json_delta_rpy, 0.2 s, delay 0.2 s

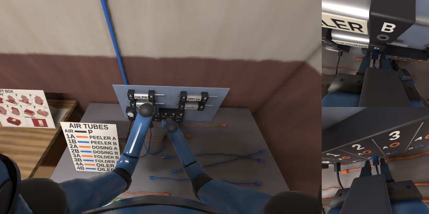R 608 -11 828, 64 16 -75, 0 -98 -21, 27. L 610 86 979, 63 -1 -77, -2 -100 0, 27. Base. Camera 106 4 1638, 62 3 -78, 4 -100 0

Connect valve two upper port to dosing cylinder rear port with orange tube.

{"right": {"position": {"x": -28.9, "y": -4.2, "z": 26.9}, "rotation": {"roll": 0.0, "pitch": 0.5, "yaw": -1.0}}, "left": {"position": {"x": -30.0, "y": 5.9, "z": 13.3}}}
